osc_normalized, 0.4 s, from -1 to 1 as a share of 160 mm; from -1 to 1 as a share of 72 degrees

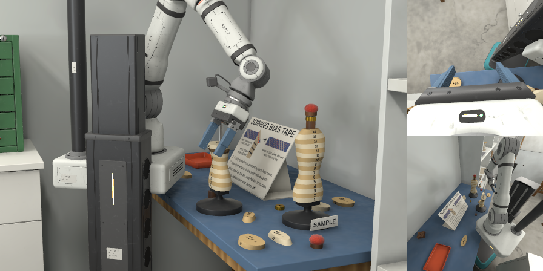R -276 -289 219, -29 44 -85, 85 53 0, 97. Base. Camera -1707 -550 495, 97 19 -17, 19 -98 1

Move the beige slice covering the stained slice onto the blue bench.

[0.484, 0.154, 0.312, 0.000, 0.000, 0.000, -0.77, 0.000, 0.000, 0.000]
